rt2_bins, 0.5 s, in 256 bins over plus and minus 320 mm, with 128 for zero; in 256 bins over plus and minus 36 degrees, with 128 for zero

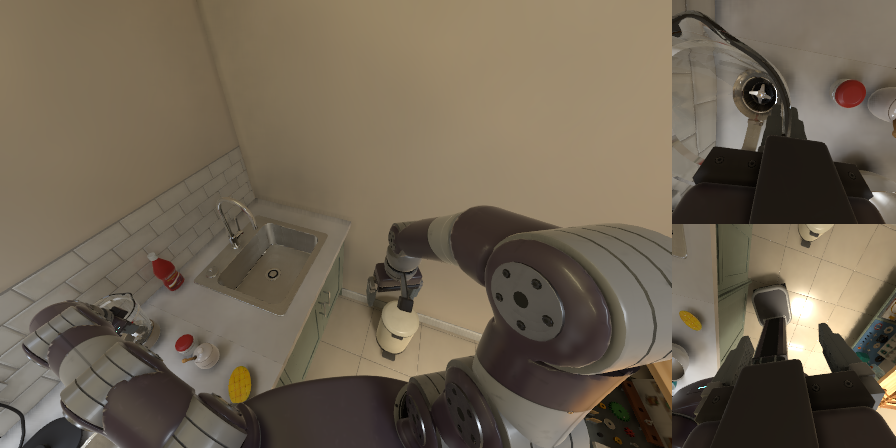R 303 -175 1333, 0 0 -100, 0 -100 0, 94. L 412 664 1081, 25 4 -97, -43 -89 -14, 11. Base. Head -6 43. Camera 24 -5 1869, 73 -7 -68, -10 -99 0

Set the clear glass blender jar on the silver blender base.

0 128 128 128 128 128 128 0 125 123 141 128 128 128 254 128 128 128 128 128
